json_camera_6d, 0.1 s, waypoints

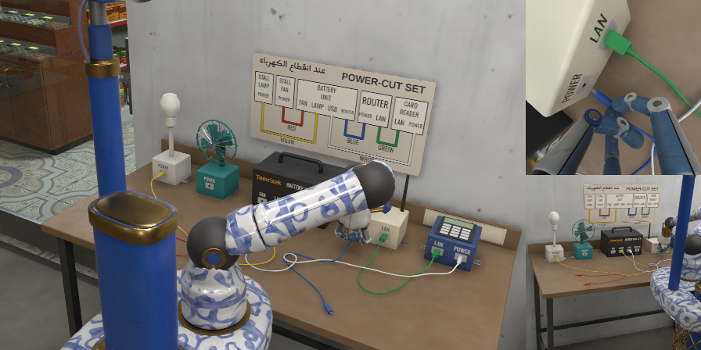R 269 187 1625, 13 70 70, -42 68 -60, 14, tips 0 28 100, 9 1 135, -8 1 135. Base. Camera 894, 4 -90 -43
{"arm": {"position": [0.269, 0.187, 1.625], "rotation": [0.897, 0.217, -0.386, -0.423, 0.676, -0.603], "gripper": 0.014, "thumb": [0.000, 0.028, 0.100], "index": [0.009, 0.001, 0.135], "middle": [-0.008, 0.001, 0.135]}, "base": [0.000, 0.000, 0.000]}

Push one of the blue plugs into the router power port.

{"arm": {"position": [0.276, 0.178, 1.628], "rotation": [0.896, 0.217, -0.388, -0.425, 0.673, -0.606], "gripper": 0.000, "thumb": [0.000, 0.028, 0.100], "index": [-0.001, 0.000, 0.129], "middle": [0.001, -0.001, 0.129]}, "base": [0.000, 0.000, 0.000]}
